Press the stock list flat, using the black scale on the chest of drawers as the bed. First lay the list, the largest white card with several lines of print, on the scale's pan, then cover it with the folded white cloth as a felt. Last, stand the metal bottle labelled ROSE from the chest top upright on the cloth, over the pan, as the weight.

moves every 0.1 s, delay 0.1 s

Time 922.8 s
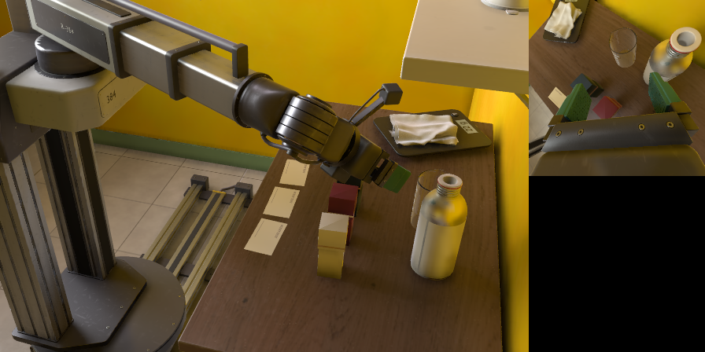C534 R550625440565560546556503417091e500595436

R524491455502495493500
R520493463502496494500
R515494473502497496500
R509497486
hold
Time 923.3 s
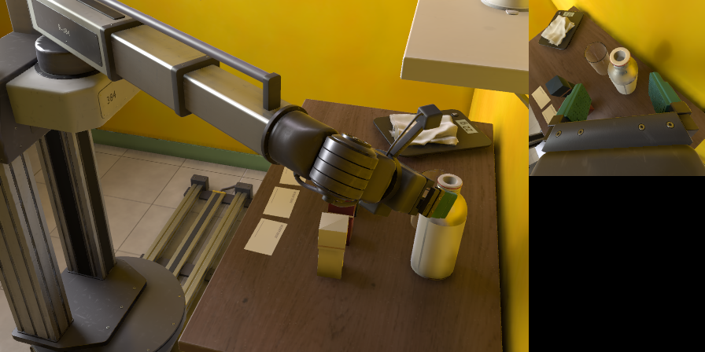C534 R559622423566553553562500422091e510596416

R500499500
hold
R500500500
R500504500e500504501
R500512500e500512500
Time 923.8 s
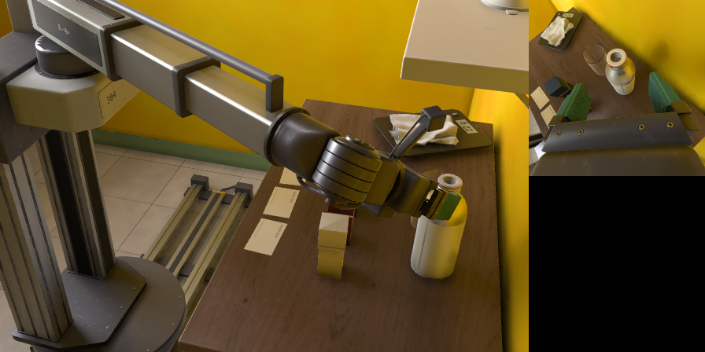C534 R559622423567553552562500421091e510596416

R500521500e500519501
R500527500e501523501
R500529500e501523501
R500527500e501522501
R500525500e500522500
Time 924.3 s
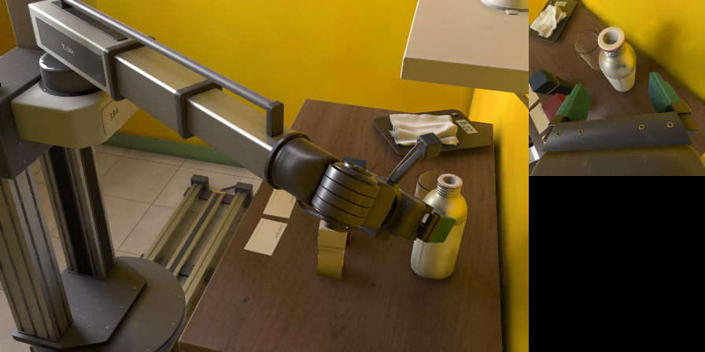C534 R559635423566555552562500421091e510608416

R500520500501500498500e499522500
R500513500e499516499
hold
hold
hold
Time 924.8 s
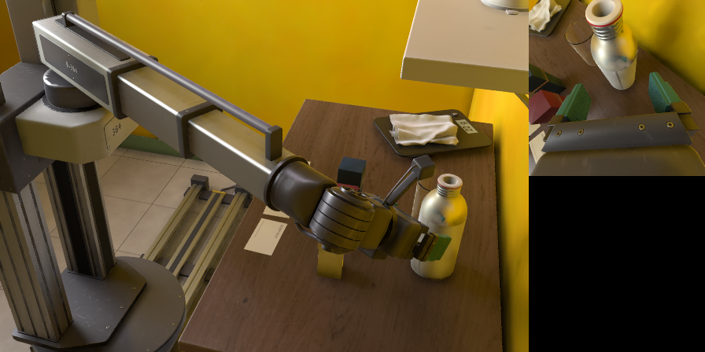C534 R559640423567553552562500421091e510614416

hold
R502500501
R510500506
R519500512
R525500517
R525500519
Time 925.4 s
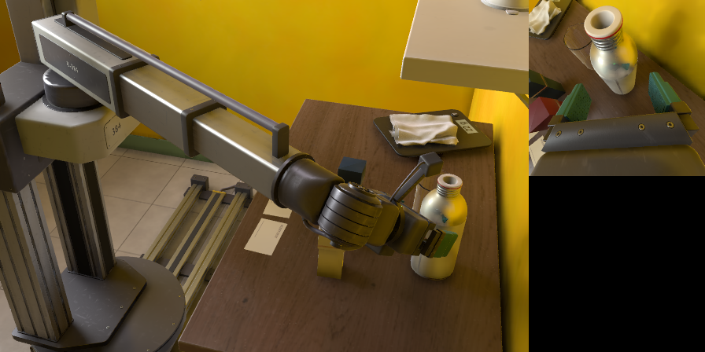C534 R565640426567553552562500421091e516614420

R521500516
R515500512
R508500507
R503500502
hold
